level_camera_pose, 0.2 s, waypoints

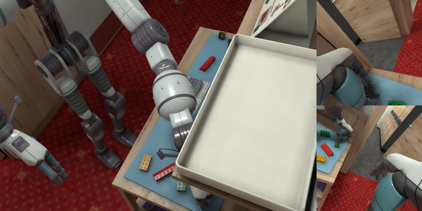R -463 847 413, 1 100 0, 79 -1 -61, 119, tips 21 -14 152, 30 130 154, 6 130 155. L 18 1060 361, 1 100 -2, -37 2 93, 27, tips 21 -25 153, 22 -91 154, 9 -55 93. Base. Camera 1096, -10 80 59, 99 12 0
R384712353501600500579499439119t500500500i500500500m500500500 L505765340501600498463502593027t500500500i500500500m500500500 B500500500

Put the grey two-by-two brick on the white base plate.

L504765340501600498463502593028
